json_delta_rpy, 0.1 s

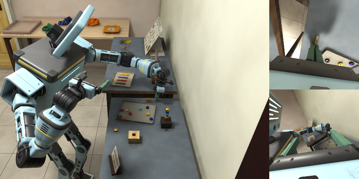R 412 -158 461, 5 100 -7, 99 -5 -14, 110. L 563 375 26, -15 -8 -99, 43 -90 1, 4. Base. Camera 900 -931 1014, -30 77 -56, 93 37 1

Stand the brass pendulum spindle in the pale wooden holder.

{"left": {"position": {"x": -0.9, "y": -4.7, "z": 17.5}, "rotation": {"roll": -0.7, "pitch": -1.5, "yaw": -1.2}, "grip": 0.00}}
